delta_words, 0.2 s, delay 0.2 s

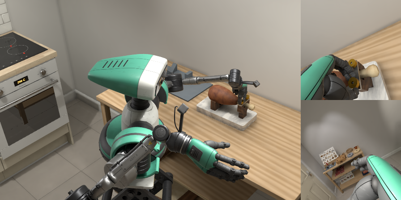R 198 790 856, 90 38 22, 27 -8 -96, 96, tips 15 -12 123, 21 106 124, 4 106 125, -13 107 122, -28 104 102. L 397 1170 1686, 1 100 0, -44 0 -90, 23, tips 15 -28 124, 24 -65 125, 6 -66 125, -10 -40 66, -21 -39 60. Base. Camera 1325, -3 56 83, 100 6 0

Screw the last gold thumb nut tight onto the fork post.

R right 0 L away 1 cw 29 close 19t503472490i498513496m499514494r500500497l501500497 B500500500
